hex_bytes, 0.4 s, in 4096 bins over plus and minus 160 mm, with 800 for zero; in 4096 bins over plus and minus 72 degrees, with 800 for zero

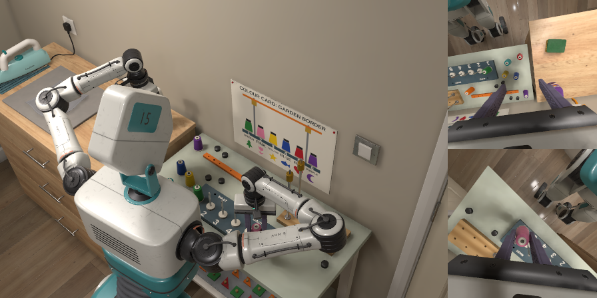R 28 1415 1028, 1 100 -1, -99 2 11, 37. L -337 1229 1418, 6 100 6, -75 0 67, 90. Base. Camera 1554, -4 70 71, 100 6 0

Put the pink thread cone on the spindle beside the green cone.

5B1BE47847F5800765FEF8008008008008008004C0800800800
